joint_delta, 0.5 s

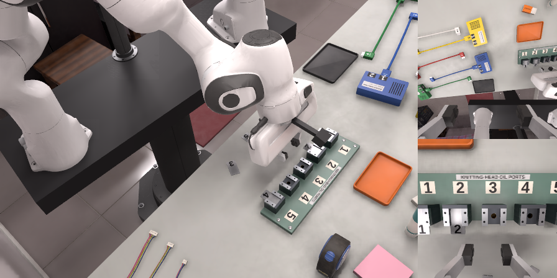R joints 31 27 5 121 -26 21 52, 555 9 854, 26 3 -97, 13 -99 0, 37. L joints 4 -1 0 110 0 71 4, 612 320 1137, 0 0 -100, 0 -100 0, 80. Camera 906 -428 1578, -53 35 -77, 65 75 -11

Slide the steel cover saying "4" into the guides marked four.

R406451497593514442402500
